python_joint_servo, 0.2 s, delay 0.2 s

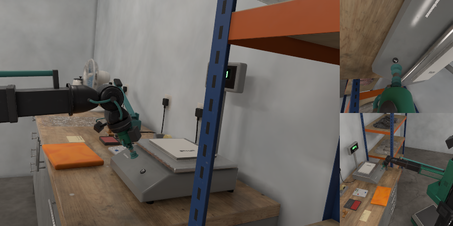R joints -44 97 132 99 0 -69 44, 621 553 107, 33 32 -89, -6 94 32, 40. Torso joints 604. Camera 920 -176 362, -27 95 -14, 95 29 11
arm.servo_j([-0.769, 1.690, 0.132, 0.099, -0.001, -1.206, 0.769])
arm.gripper.move(0.040)
torso.move(0.604)

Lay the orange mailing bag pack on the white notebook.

arm.servo_j([-0.888, 1.731, 0.128, 0.096, -0.037, -1.388, 0.890])
